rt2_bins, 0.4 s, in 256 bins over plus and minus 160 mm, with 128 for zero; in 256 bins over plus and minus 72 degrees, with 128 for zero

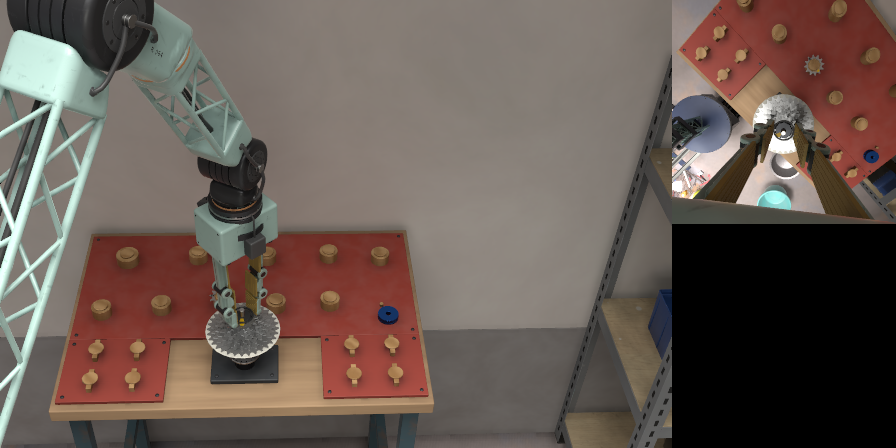R 628 -337 157, 0 0 -100, 63 -78 0, 40. Base. Camera -514 -428 1343, 76 -5 -65, -4 -100 3

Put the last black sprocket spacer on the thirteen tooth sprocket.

0 128 128 126 128 128 128 211 128 128 128
